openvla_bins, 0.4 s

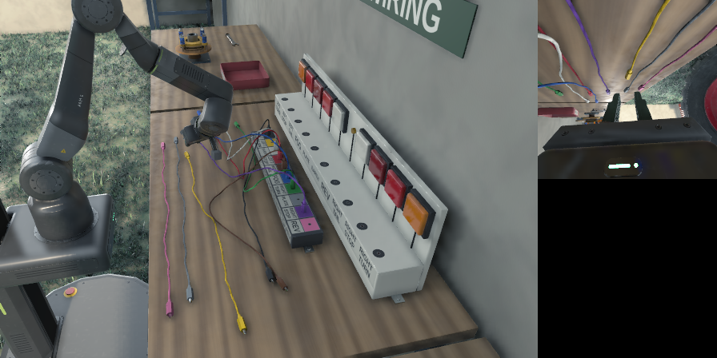R -236 -119 1302, -43 21 88, -81 33 -48, 24. Base. Camera 1520, 0 -82 -58

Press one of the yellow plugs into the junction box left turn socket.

109 136 153 149 161 165 57 128 128 128
